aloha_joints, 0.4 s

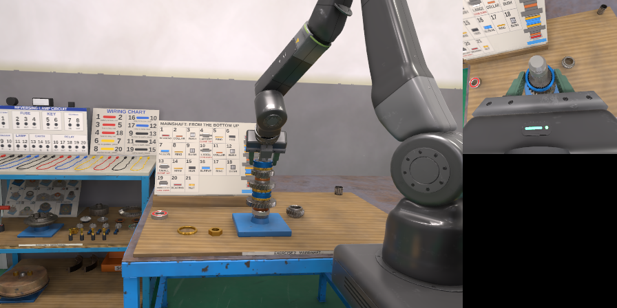R joints -33 31 99 111 -29 96, 531 209 226, 71 -9 -70, -12 -99 0, 59. Torso joints 484. Base. Camera -460 409 403, 98 -10 -16, -10 -99 3
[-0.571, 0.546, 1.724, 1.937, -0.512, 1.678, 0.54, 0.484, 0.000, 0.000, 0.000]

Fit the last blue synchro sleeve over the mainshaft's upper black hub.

[-0.570, 0.547, 1.723, 1.937, -0.511, 1.676, 0.67, 0.484, 0.000, 0.000, 0.000]
